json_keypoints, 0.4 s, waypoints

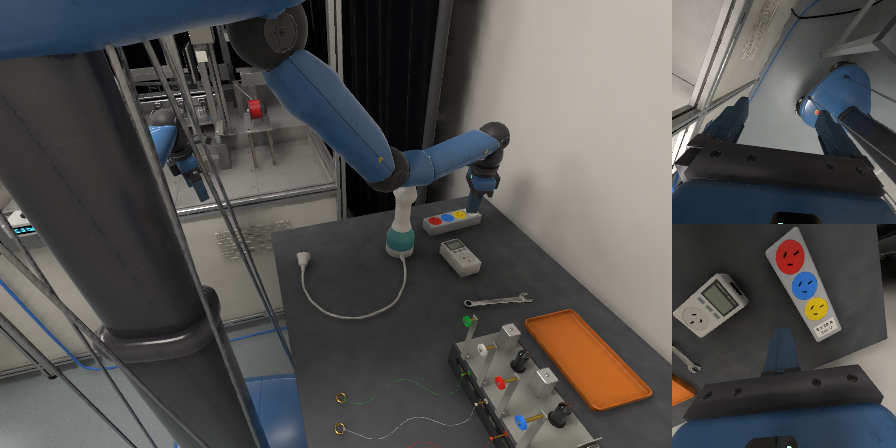R 297 -710 104, 5 1 -100, 99 -15 5, 0. L 472 102 140, 9 -7 -99, -84 -53 -4, 94. Base. Camera -492 -262 695, 79 -5 -61, -9 -99 -4
{"right": {"points": [290.2, -711.8, 224.1, 286.8, -708.6, 103.8, 306.5, -711.6, 104.8]}, "left": {"points": [461.8, 110.1, 259.4, 424.2, 71.2, 138.0, 520.6, 132.1, 142.3]}, "base": [0.0, 0.0, 0.000]}

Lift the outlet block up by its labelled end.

{"right": {"points": [326.0, -704.5, 204.1, 293.6, -699.8, 83.7, 362.3, -696.2, 85.0]}, "left": {"points": [463.1, 109.9, 259.4, 425.5, 71.0, 138.1, 521.8, 131.9, 142.3]}, "base": [0.1, 0.0, 0.000]}
